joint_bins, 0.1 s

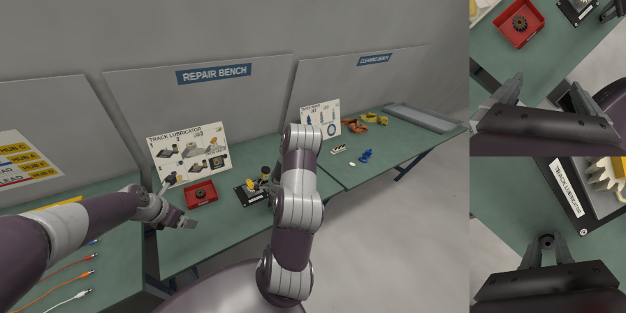R joints 35 33 12 120 1 14 79, 331 -375 16, 1 0 -100, 91 -40 1, 28. L joints -21 -8 10 131 29 32 126, 327 25 225, 19 -34 -92, -80 -59 6, 94. Torso joints 713. Base. Camera 18 -35 735, 68 -30 -67, -40 -92 0

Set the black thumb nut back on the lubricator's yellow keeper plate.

128 123 126 130 128 134 103 49 128 128 128 128 128 128 128 255 128 128 128 128
